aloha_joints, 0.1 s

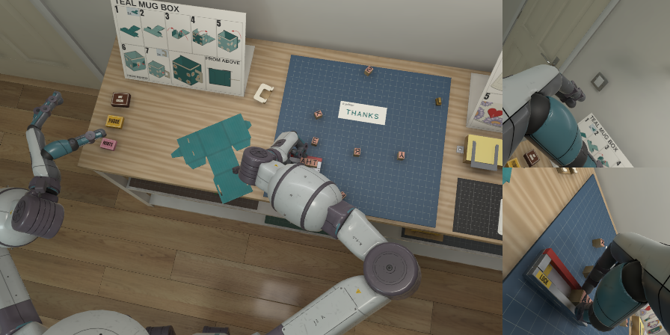R joints -28 121 54 116 52 -89 63, 713 -425 49, -19 -53 -82, 96 -27 -5, 6, tips 21 39 153, 24 76 154, 9 55 79. L joints 111 39 -36 133 29 -104 129, 712 116 459, 75 -59 -30, -63 -78 -5, 119, tips 21 13 152, 30 -130 154, 6 -130 154. Torso joints 274. Base. Camera 303 -375 1483, 26 7 -96, 0 -100 -8
[1.942, 0.673, -0.636, 2.329, 0.500, -1.808, 2.252, 1.00, 0.021, 0.013, 0.152, 0.030, -0.130, 0.154, 0.006, -0.130, 0.154, -0.482, 2.117, 0.939, 2.032, 0.907, -1.559, 1.104, 0.05, 0.021, 0.039, 0.153, 0.024, 0.076, 0.154, 0.009, 0.055, 0.079, 0.274, 0.000, 0.000, 0.000]

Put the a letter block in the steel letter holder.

[1.942, 0.673, -0.636, 2.329, 0.499, -1.808, 2.252, 1.00, 0.021, 0.013, 0.152, 0.030, -0.130, 0.154, 0.006, -0.130, 0.154, -0.482, 2.117, 0.938, 2.031, 0.907, -1.559, 1.103, 0.06, 0.021, 0.038, 0.153, 0.024, 0.077, 0.154, 0.009, 0.055, 0.079, 0.274, 0.000, 0.000, 0.000]
